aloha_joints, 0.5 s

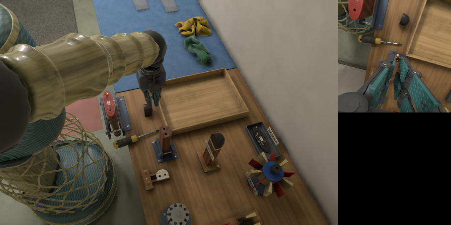R joints 147 21 46 126 130 54 -36, 532 -22 274, 1 -1 -100, 96 27 1, 10. Torso joints 643. Base. Camera 549 -521 983, 5 53 -85, 100 -2 5
[2.560, 0.372, 0.803, 2.201, 2.273, 0.945, -0.626, 0.09, 0.643, 0.000, 0.000, 0.000]

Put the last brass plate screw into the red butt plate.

[2.656, 0.316, 0.877, 2.417, 2.308, 0.822, -0.435, 0.07, 0.643, 0.000, 0.000, 0.000]
